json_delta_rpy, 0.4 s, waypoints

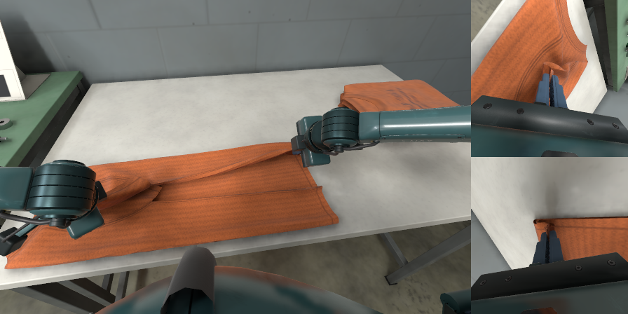R 514 -244 841, 59 1 -81, -81 0 -59, 3. L 389 264 866, 42 42 -80, 72 39 58, 4. Base. Head -9 46. Camera 109 -12 1259, 69 -10 -72, -15 -99 0

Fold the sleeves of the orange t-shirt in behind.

{"right": {"position": {"x": -5.2, "y": -0.3, "z": -3.1}, "rotation": {"roll": 0.0, "pitch": -0.1, "yaw": -0.1}, "grip": 0.00}, "left": {"position": {"x": -2.9, "y": 0.5, "z": -8.9}, "grip": 0.03}, "base": {"forward": -0.1, "left": 0.0, "turn_left": 0.0}, "head": {"pan": 0.1, "tilt": 0.1}}
